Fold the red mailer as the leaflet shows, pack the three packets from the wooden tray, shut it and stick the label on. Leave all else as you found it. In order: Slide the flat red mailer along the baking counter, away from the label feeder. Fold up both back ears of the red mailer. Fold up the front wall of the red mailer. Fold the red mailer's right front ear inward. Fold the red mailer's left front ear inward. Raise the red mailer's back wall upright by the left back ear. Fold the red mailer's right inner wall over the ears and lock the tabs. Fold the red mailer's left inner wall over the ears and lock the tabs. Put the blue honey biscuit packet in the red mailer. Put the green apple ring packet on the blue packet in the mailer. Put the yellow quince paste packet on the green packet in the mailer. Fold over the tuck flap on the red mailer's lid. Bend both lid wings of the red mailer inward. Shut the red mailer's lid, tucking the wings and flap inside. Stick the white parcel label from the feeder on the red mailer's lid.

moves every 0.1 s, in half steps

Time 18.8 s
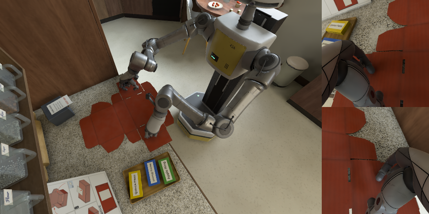C558 R452683396516598490402517510024t515523622i517578623m507547581r489544571e483665479 L489683329500598518546483587024t515478622i517421623m506453580r489457571e577671327

R504512501502502493500i498507503 L502512499505496494500
R498492499501514483500e491474490 L494494495514486490500e477478507
R483474499498526473500e480440489 L483476484523480487500e466444498
R449474503498520480500e471418502 L466476458520484490500e473418479
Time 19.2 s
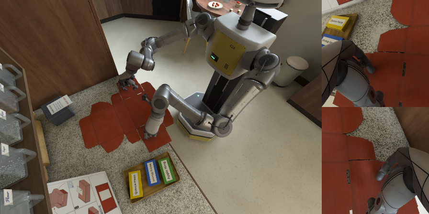C558 R451681396524596488405526518026t515523622i516583626m507547581r489544571e481660478 L487681327504596526538474589026t515478622i516417626m506453580r489457571e574666327

R422484505i500499499e472410513 L457484434i499496501e479420479
R420498505499502498500i501495498e481426506 L459498433i501506497
R434506497 L460506450i501508496
R456510484i501497498 L461510474
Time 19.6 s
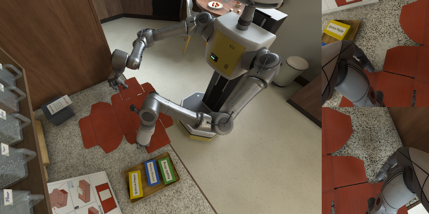C558 R436680396528595487407531522025t515523622i516580624m507547581r489544571e477646479 L478680315506595531534469589025t515477622i516418624m506453580r489457571e569654325

R471508473i500499499 L464508490i501503499
R489508476 L476508503i500501500
R504508484 L488508510
R512506490 L496504516
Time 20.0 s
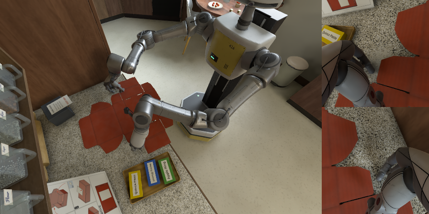C558 R432683391528595487407530522024t515523622i517579623m507547581r489544571e478645473 L472683315505595530534470589024t515478622i517421623m506453580r489457571e565652329

R514500490 L499502519
R514500490 L501502516
R512500492 L502500512
R509498495 L503498510
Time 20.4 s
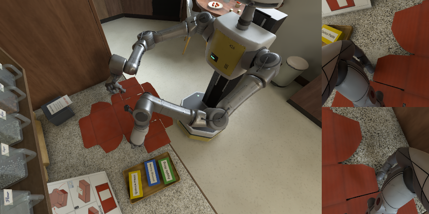C558 R434682390527595487407530522026t515523622i516581623m507547581r489544571e478646472 L472682317504595530534471589025t515478622i517419623m506453580r489457571e565653330

R507496496 L502496508i500502500
R505488496498500499500i501496500 L502488506502500501500
R505478494495500497500 L500476506505500503500i501505500
R508464491493498496500i501494499 L499464511507502504500i501506499
